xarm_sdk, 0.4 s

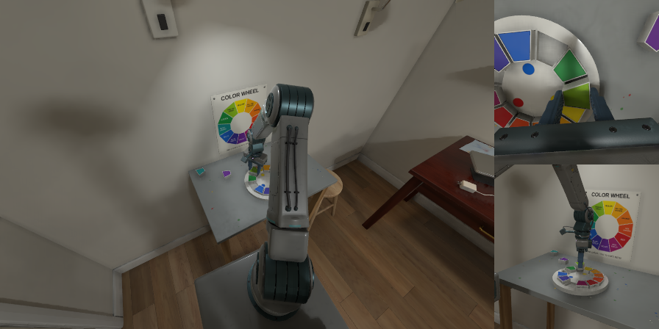R 553 -170 54, 0 1 -100, 82 57 0, 40. Base. Camera -3 118 749, 63 -28 -72, -40 -92 0
arm.set_servo_cartesian([553.0, -169.6, 53.9, 179.7, -0.2, 124.7])
arm.set_gripper_position(309)
base.move(0.0, 0.0, 0.0)

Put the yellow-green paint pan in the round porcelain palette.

arm.set_servo_cartesian([552.6, -169.0, 43.1, 179.7, -0.2, 124.6])
arm.set_gripper_position(262)
base.move(-0.1, 0.0, 0.0)
